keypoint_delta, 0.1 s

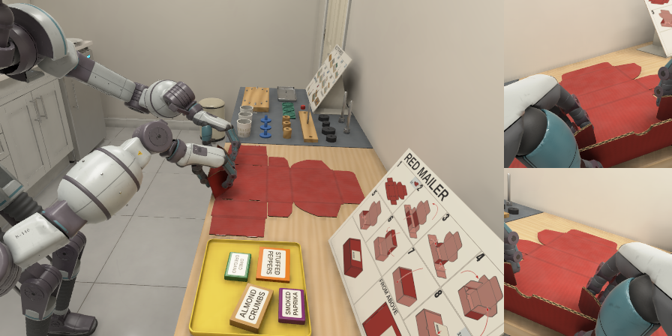R -89 550 948, 20 92 34, 98 -20 -1, 36, tips 21 30 153, 30 95 155, 6 79 155. L -85 549 1102, 19 92 -36, -98 21 3, 33, tips 22 -34 154, 30 -93 155, 6 -80 154. Base. Camera 1460, 1 47 88, 100 -3 0

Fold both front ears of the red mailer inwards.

R498500502504499500495501500t500499500i500500500m500495500 L498500499504499500496501500t500501500i500501500m500504500
